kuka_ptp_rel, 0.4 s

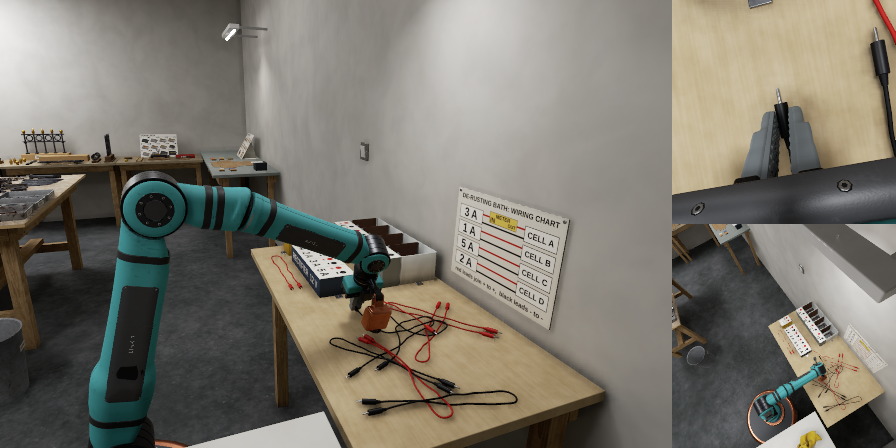R joints 7 8 106 29 66 82, 723 18 34, 9 43 -90, 98 -18 1, 11. Camera 76 -890 619, 51 81 -28, 85 -53 1

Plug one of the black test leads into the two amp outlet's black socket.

PTP_REL {A1 5.45, A2 -1.97, A3 -5.04, A4 -4.64, A5 1.60, A6 -4.73}
GRIP(0.0)
